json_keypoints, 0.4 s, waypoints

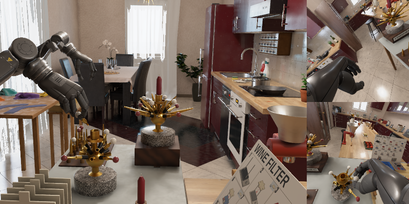R 425 -344 1167, 26 32 -91, 78 -62 1, 11, tips 15 34 124, 24 60 125, 6 60 125, -10 43 56, -22 42 52. L 490 333 1183, 9 -2 -100, -98 18 -9, 26, tips 15 -26 125, 21 -67 125, 4 -67 125, -12 -67 122, -28 -70 109. Base. Camera 397 -1275 1391, 26 94 -20, 96 -26 2
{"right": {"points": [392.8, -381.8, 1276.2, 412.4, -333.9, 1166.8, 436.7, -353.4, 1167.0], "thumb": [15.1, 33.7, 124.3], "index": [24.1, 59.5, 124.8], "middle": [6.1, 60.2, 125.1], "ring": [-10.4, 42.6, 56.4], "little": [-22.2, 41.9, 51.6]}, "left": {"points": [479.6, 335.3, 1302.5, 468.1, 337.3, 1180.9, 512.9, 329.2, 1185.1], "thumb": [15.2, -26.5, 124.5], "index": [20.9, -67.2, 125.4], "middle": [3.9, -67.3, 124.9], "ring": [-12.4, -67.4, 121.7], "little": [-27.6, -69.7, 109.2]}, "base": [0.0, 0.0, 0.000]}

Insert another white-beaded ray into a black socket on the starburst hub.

{"right": {"points": [382.1, -417.0, 1235.4, 404.4, -374.3, 1125.0, 419.9, -387.0, 1125.1], "thumb": [15.8, 41.4, 122.3], "index": [23.4, 56.1, 123.7], "middle": [6.0, 56.5, 123.4], "ring": [-10.5, 42.8, 56.1], "little": [-21.8, 41.9, 51.6]}, "left": {"points": [477.3, 334.3, 1303.8, 465.8, 336.2, 1182.2, 510.4, 328.2, 1186.4], "thumb": [15.2, -26.5, 124.6], "index": [20.9, -67.1, 124.7], "middle": [3.2, -67.3, 125.4], "ring": [-12.4, -67.3, 121.7], "little": [-27.5, -69.6, 109.2]}, "base": [-0.1, 0.1, 0.000]}
